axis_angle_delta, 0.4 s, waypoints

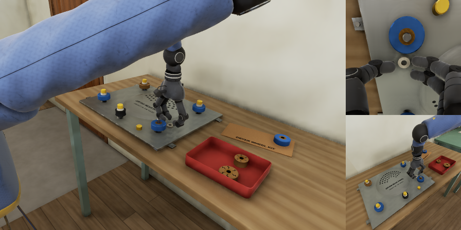R 695 -151 21, 1 0 -100, -1 100 0, 29, tips 0 -27 159, 15 25 160, -15 25 160. Base. Camera 140 -768 466, 60 66 -45, 76 -65 6

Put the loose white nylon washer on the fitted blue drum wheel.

position: 0.0 0.0 -1.8; rotation: -0.96 0.27 0.10 0.2; gripper: 1.8; thumb: 0.0 0.6 -0.1; index: 0.0 -0.4 0.0; middle: 0.0 -0.6 0.0
base: 0.0 0.0 0.0
